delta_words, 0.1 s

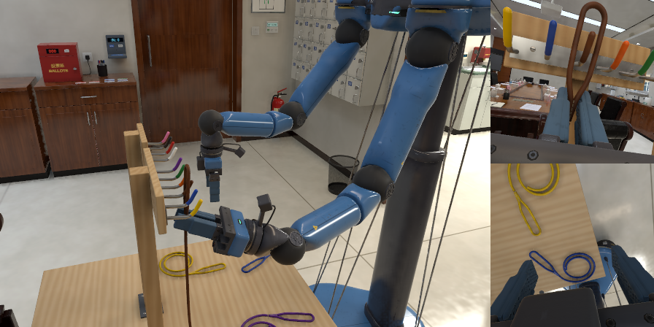R -95 552 1052, 0 100 0, -20 0 98, 94. L -112 372 595, -92 -37 -15, -16 0 99, 13. Base. Camera 773, 1 40 92, 100 -2 0

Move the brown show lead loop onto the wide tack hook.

R right 0 L left 10 down 18 near 5 tipaway 0 close 13 B500500500
